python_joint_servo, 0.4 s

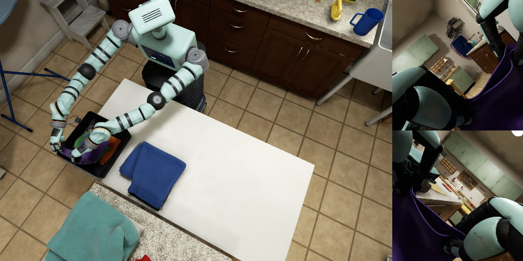R joints 78 34 -25 58 58 -49 22, 810 -157 972, 48 21 -85, 82 24 52, 0, tips 13 33 104, 18 43 105, 3 40 105. L joints 101 9 -49 24 49 -32 38, 815 -61 975, 49 -23 -84, -80 26 -53, 0, tips 13 -31 105, 18 -42 105, 3 -38 105. Torso joints 158. Base. Camera 799 556 2014, -34 -16 -93, -45 89 1
right.servo_j([1.368, 0.590, -0.441, 1.014, 1.010, -0.850, 0.378])
right.gripper.move(0.000)
right.move_thumb(0.013, 0.033, 0.104)
right.move_index(0.018, 0.043, 0.105)
right.move_middle(0.003, 0.040, 0.105)
left.servo_j([1.765, 0.159, -0.859, 0.420, 0.857, -0.558, 0.655])
left.gripper.move(0.000)
left.move_thumb(0.013, -0.031, 0.105)
left.move_index(0.018, -0.042, 0.105)
left.move_middle(0.003, -0.038, 0.105)
torso.move(0.158)
base.move(0.000, 0.000, 0.000)

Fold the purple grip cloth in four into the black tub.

right.servo_j([1.279, 0.594, -0.432, 1.141, 0.874, -0.850, 0.509])
right.move_thumb(0.019, 0.071, 0.080)
right.move_index(0.015, 0.017, 0.089)
right.move_middle(0.005, 0.026, 0.096)
left.servo_j([1.664, 0.230, -0.869, 0.628, 0.750, -0.591, 0.778])
left.move_thumb(0.019, -0.072, 0.080)
left.move_index(0.014, -0.014, 0.088)
left.move_middle(0.005, -0.025, 0.096)
